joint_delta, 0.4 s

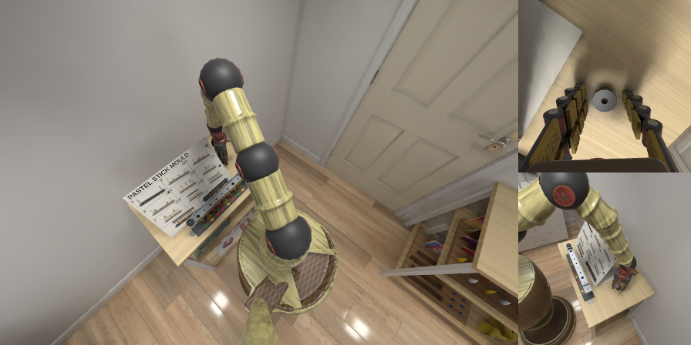R joints 20 54 -6 104 1 27 -57, 601 -203 824, -1 1 -100, 60 -80 -1, 48. Torso joints 276. Base. Camera 24 138 1751, 33 -38 -86, -75 -67 0

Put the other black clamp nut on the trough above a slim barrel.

R499498501503496495505457 B500500500
